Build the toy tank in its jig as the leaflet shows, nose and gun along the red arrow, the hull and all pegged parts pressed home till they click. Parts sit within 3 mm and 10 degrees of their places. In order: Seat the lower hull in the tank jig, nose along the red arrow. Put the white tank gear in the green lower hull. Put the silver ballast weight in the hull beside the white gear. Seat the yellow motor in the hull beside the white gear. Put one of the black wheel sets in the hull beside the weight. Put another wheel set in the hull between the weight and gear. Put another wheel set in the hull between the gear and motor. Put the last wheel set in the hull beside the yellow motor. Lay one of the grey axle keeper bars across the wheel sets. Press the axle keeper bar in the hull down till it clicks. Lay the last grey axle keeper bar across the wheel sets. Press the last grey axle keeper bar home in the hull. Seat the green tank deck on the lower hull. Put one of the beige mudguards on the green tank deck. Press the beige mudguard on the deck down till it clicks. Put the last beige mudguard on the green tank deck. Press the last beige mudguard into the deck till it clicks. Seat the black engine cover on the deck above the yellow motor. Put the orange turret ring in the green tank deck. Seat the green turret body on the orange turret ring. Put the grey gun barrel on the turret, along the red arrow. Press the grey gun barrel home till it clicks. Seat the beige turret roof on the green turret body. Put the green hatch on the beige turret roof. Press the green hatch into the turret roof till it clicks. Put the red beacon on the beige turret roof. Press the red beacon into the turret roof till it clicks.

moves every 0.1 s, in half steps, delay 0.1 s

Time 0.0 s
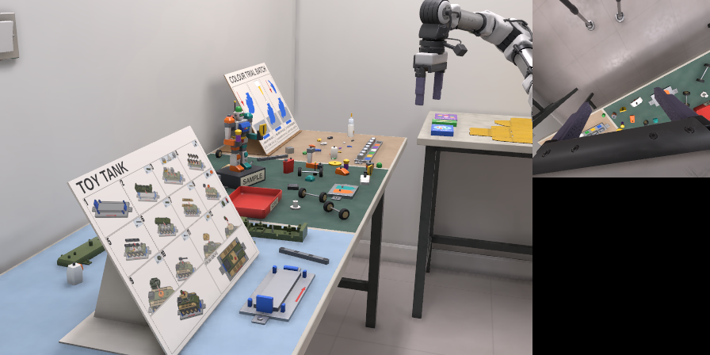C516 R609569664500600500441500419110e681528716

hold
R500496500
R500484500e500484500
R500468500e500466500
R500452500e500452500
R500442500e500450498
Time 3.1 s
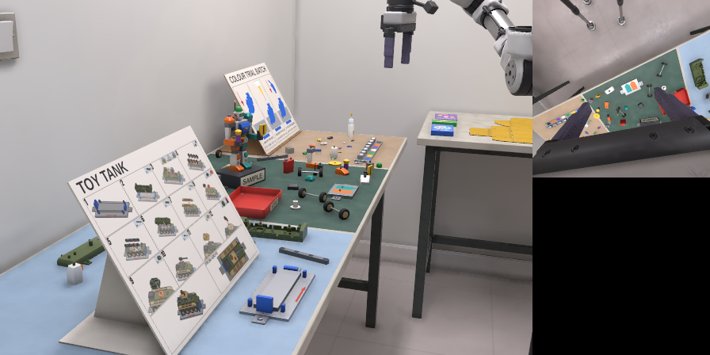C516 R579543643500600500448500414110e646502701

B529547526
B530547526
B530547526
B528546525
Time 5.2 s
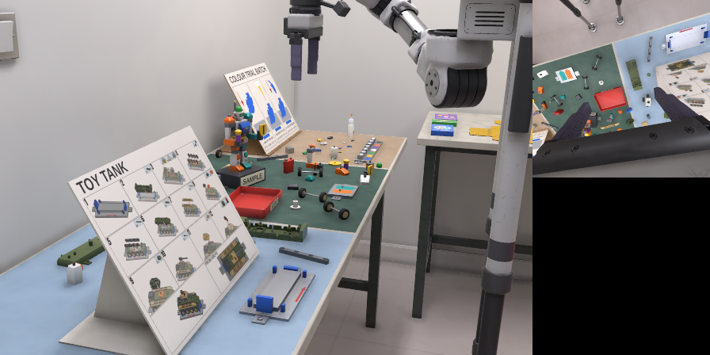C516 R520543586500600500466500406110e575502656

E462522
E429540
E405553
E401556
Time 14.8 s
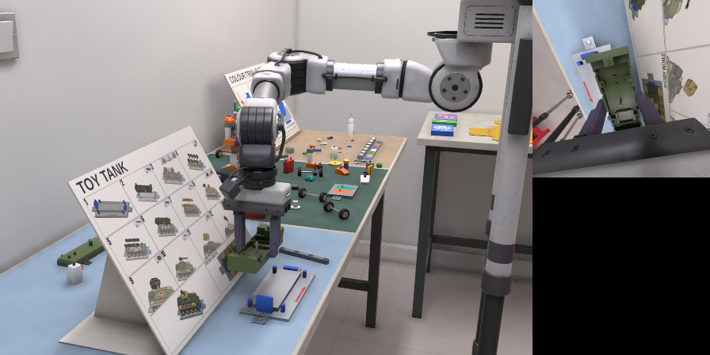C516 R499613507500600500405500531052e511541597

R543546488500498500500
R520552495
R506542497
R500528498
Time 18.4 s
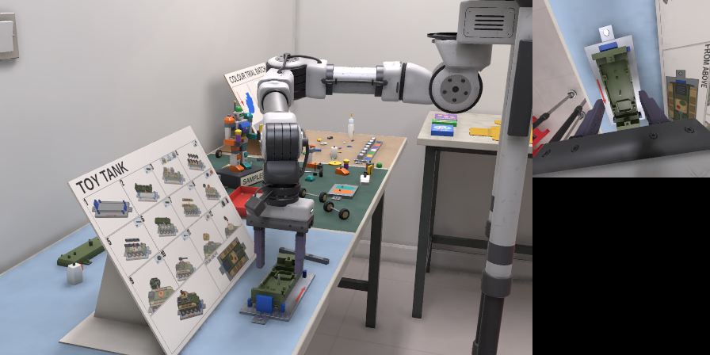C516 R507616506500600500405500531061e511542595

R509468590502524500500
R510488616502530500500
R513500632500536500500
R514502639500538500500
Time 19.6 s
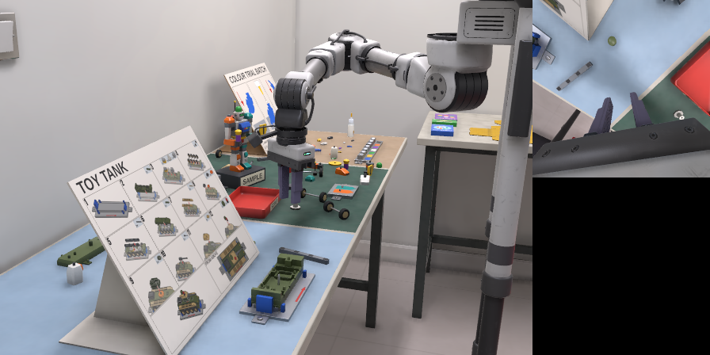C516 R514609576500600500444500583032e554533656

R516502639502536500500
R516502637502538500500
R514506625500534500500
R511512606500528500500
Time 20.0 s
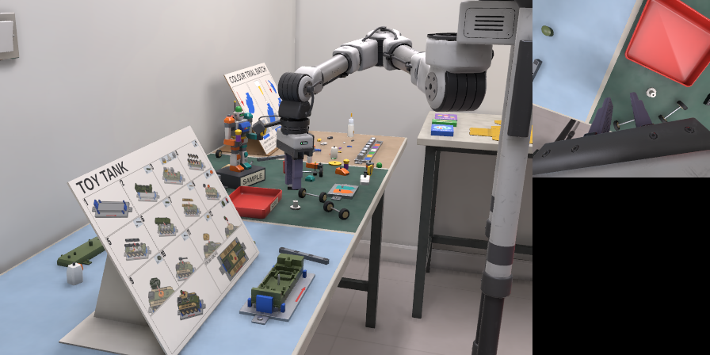C516 R516609604500600500467500594032e580532667

R507522576500520500500
R505532546502512500500
R501534522502506500500
R501526506
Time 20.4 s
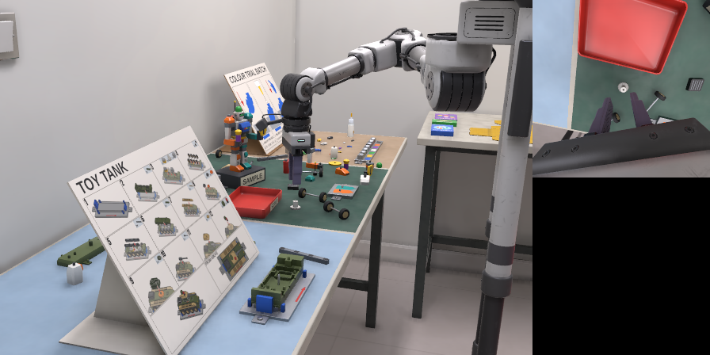C516 R518613620500600500482500598032e592533669

R500514500
R500506500500500500500
hold
hold
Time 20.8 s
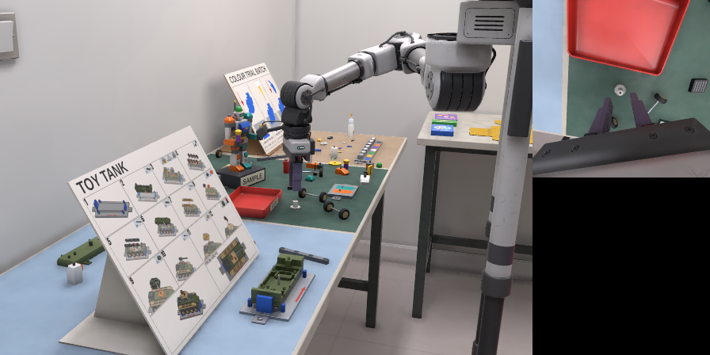C516 R518617621500600500483500599032e592535669

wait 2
R502510498
R502522498
R504540497
R504552497
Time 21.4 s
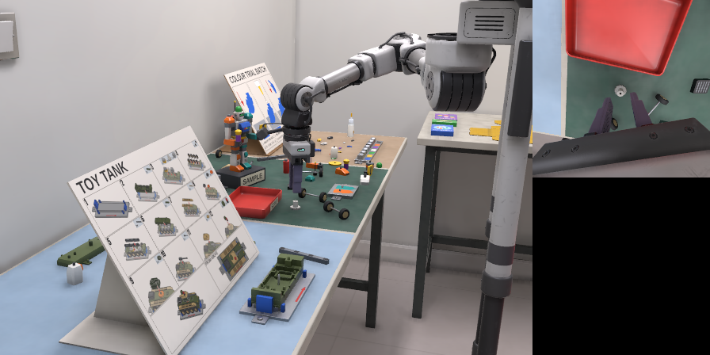C516 R518619621500600500483500599032e592536669

R502548498
R500534500
R500516500
R502506500
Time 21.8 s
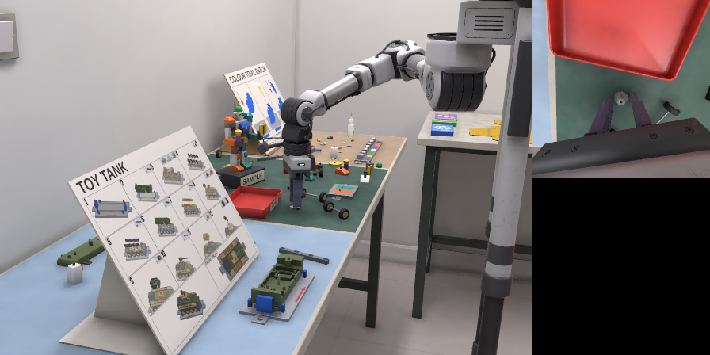C516 R519627620500600500483500599032e590541669

hold
R500500500500500500478
hold
hold
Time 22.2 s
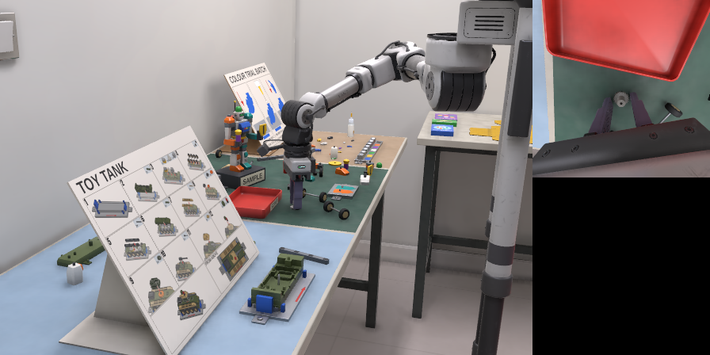C516 R519628620500600500483500599032e590541669

hold
hold
hold
hold
R500500500500500500497
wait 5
R500484500e506498501
R500462500
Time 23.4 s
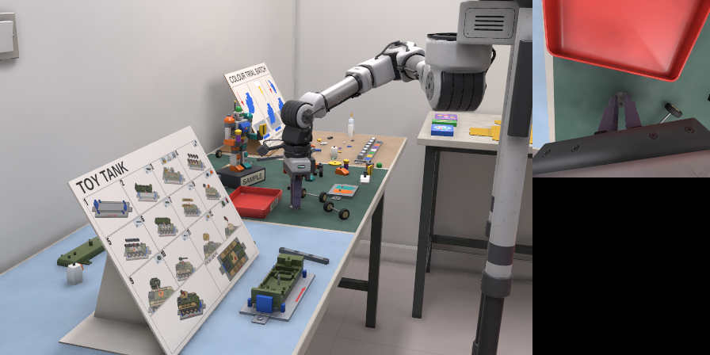C516 R519628620500600500483500599012e590541669

R499430496
R500412486500502500500
R497414462500504500500
R493434434500508500500
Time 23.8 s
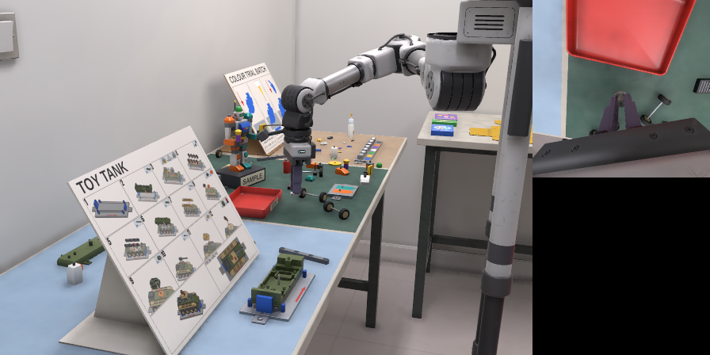C516 R519616619500600500483500599012e592535669

R486462401500512498500
R484486375500514498500
R482498361500516500500
R484500359500516500500e368510456
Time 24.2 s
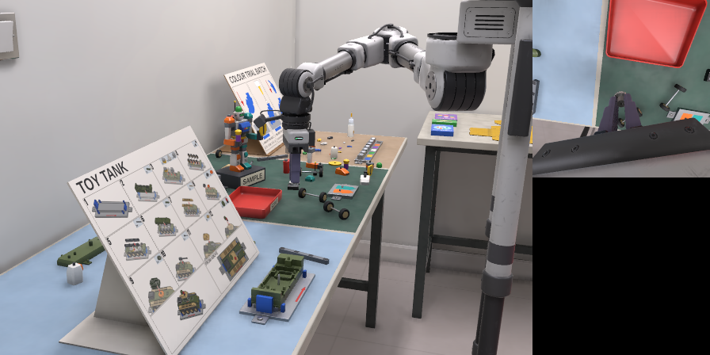C516 R517607602500600500491500600012e578530666

R484500357498518500500
R484500357498518500500
R484500357498518500500
R484500357500516500500
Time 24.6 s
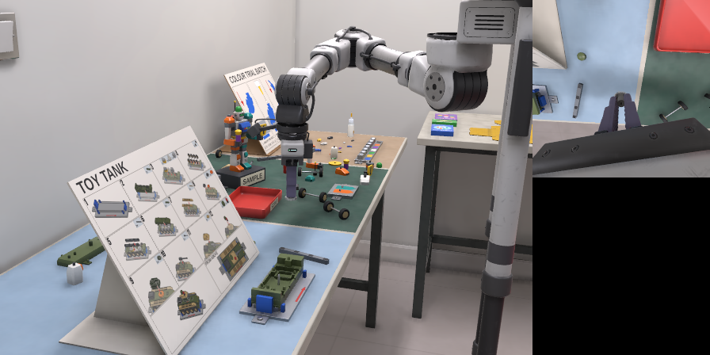C516 R514607574500600500502500600012e551532655

R484500357500516500500
R484500357498516500500
R484500357498518500500e410516377
R484498357498518500500
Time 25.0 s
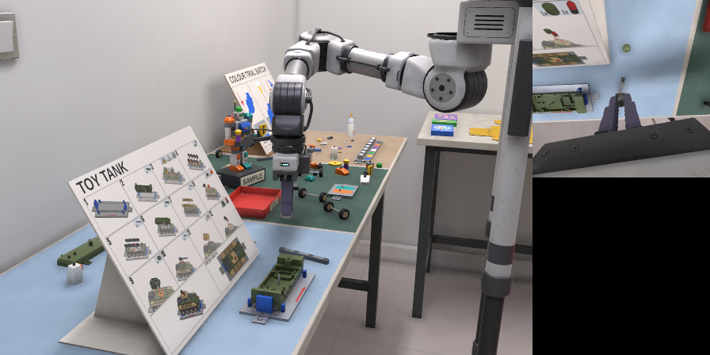C516 R511607545501600501514499599012e528532633

R484498359498516502500
R487502365498516502500
R488512385500514500500
R489522411500510500500
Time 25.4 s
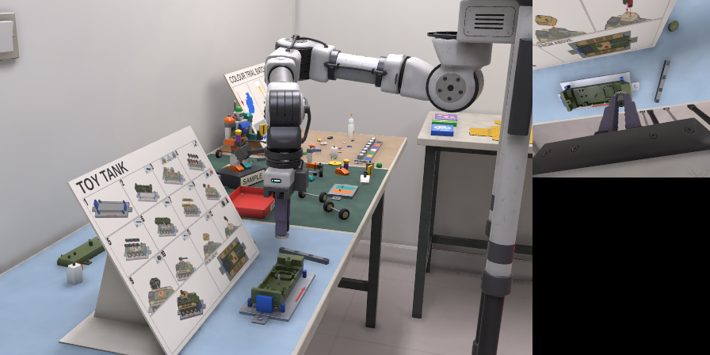C516 R508607521500600500524500597012e514534607

R492532445498506500500
R496538472
R497532492
R498520498
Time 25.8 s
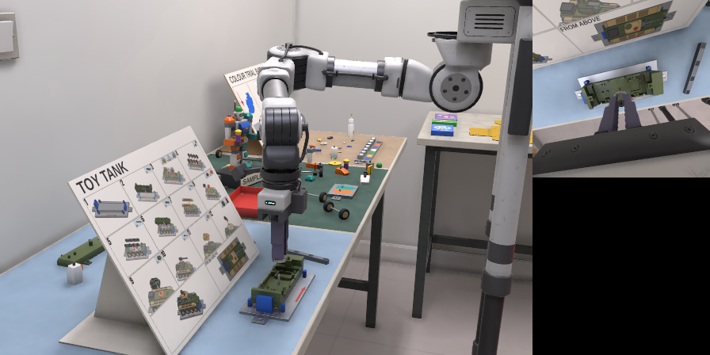C516 R506613505500600500530500595012e510538594

hold
R500504500
hold
hold
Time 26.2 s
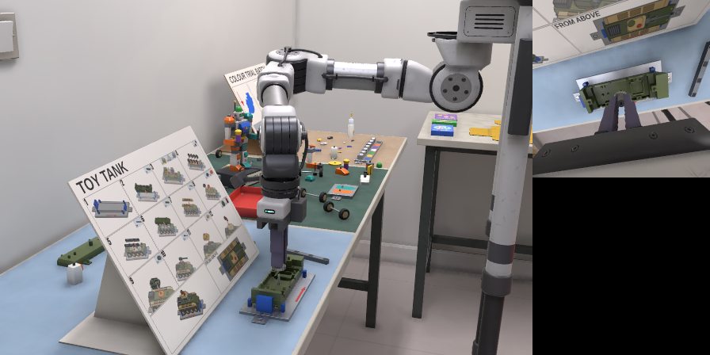C516 R506616504500600500530500595012e510540594

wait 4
R500502500
R500506500
R500510500500502500500
R498512500
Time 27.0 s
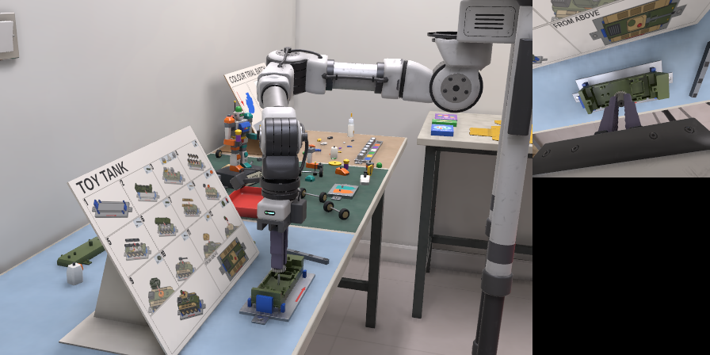C516 R506617504500600500530500595012e510540594

R500510500
R500508500
R500506500
R500506500
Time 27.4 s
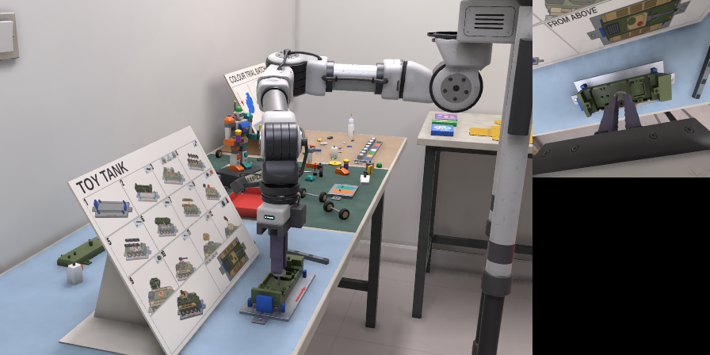C516 R506618504500600500531500595012e510541593

R500506500
R500504500
hold
hold
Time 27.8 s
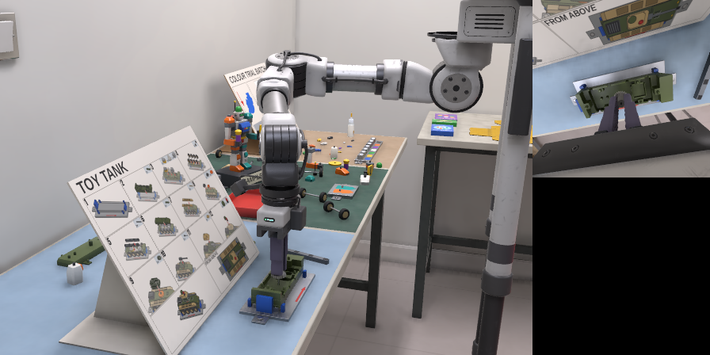C516 R506619504500600500531500595012e510542593

R498508500
R498518500
R498524500
R498522500
R498514500
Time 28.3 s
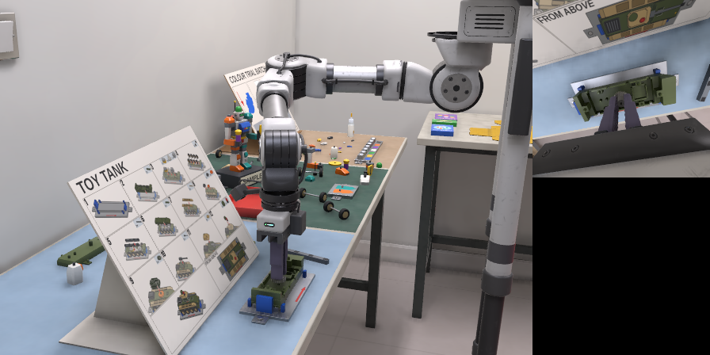C516 R506621504500600500531500595012e510543593

R498508502
hold
hold
R498502502502500500506
hold
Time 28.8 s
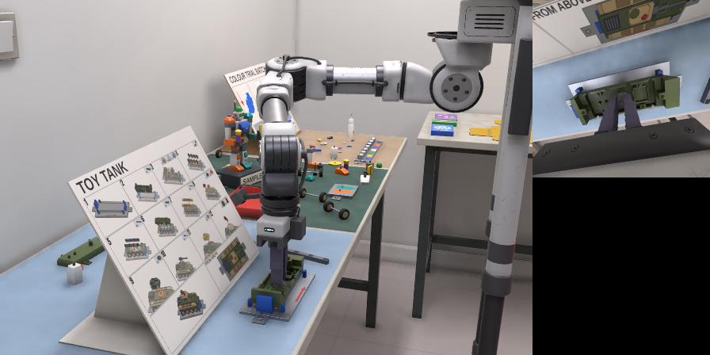C516 R506624504500600499531500595012e510544593

hold
hold
hold
hold
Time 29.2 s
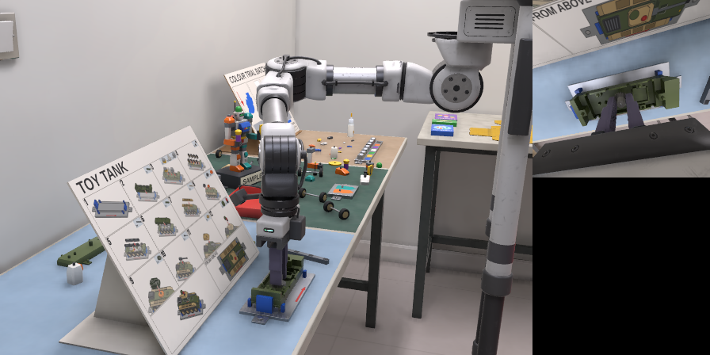C516 R506624504500600500531500595018e510544592

R502498500
R502490500
R500480500
R500470500
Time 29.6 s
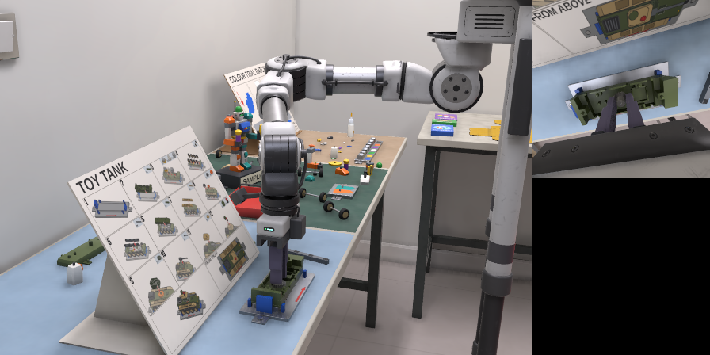C516 R506623504500600500531500595018e510544592

R500460500
R504444512
R508434529500500500519
R515446561
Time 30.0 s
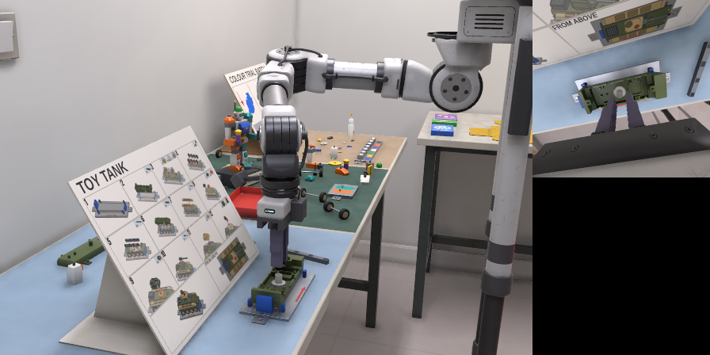C516 R506614506500600500531500595018e510539594

R523470590
R529490619500500500500e539494618
R533498633e553498628
R534502641e567494632
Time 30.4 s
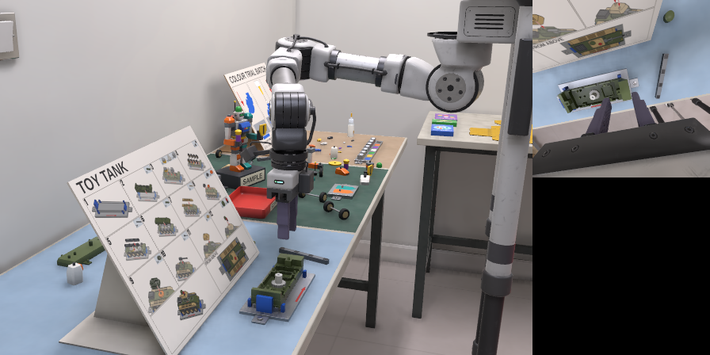C516 R511608524500600500531500595037e515534611

R534502641
R536504640
R536504640
R536502640
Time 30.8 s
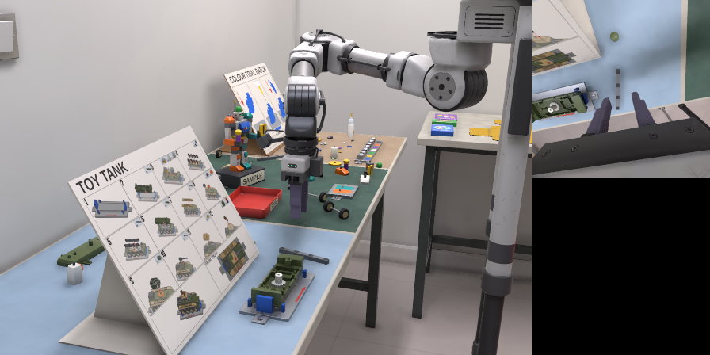C516 R518608552500600499531501595037e531532637

R536502640
R536502640502500500500
R534502641
R536502642
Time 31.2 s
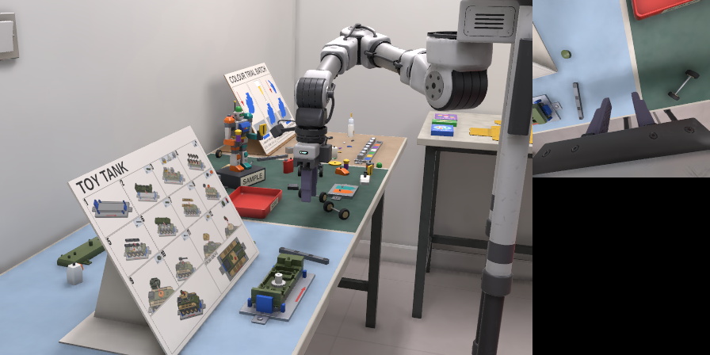C516 R525608580500600499531501595037e558530659

R536502642e669492541
R536500640e667496525
R536500640
R536500640
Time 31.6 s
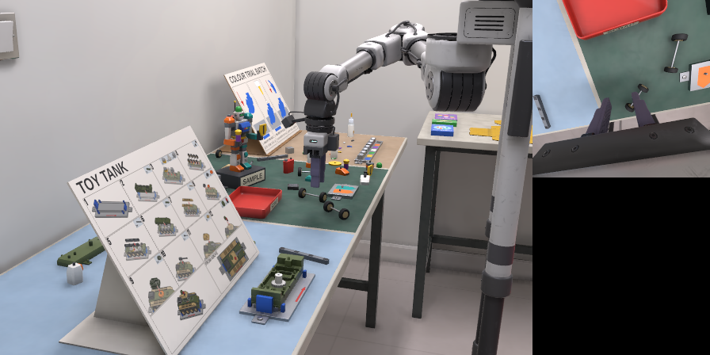C516 R532609608500600499531501595037e592528668

R538502640
R536500640
R536500640
R536500636
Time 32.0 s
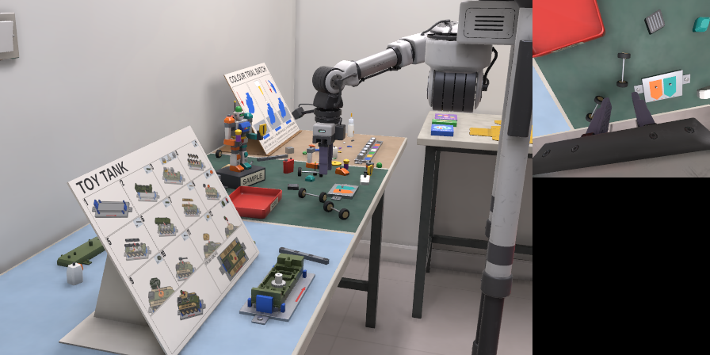C516 R539609635500600499531501595037e619527666

R535500632
R531500615
R526500595
R518502570
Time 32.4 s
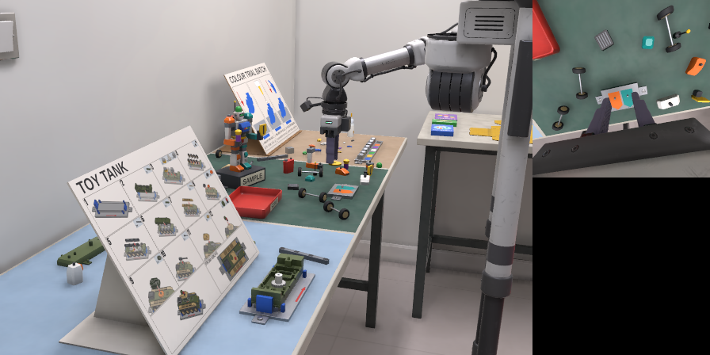C516 R545609660500600499531501595037e633528662

R514500553
R507500533
R505500520
hold
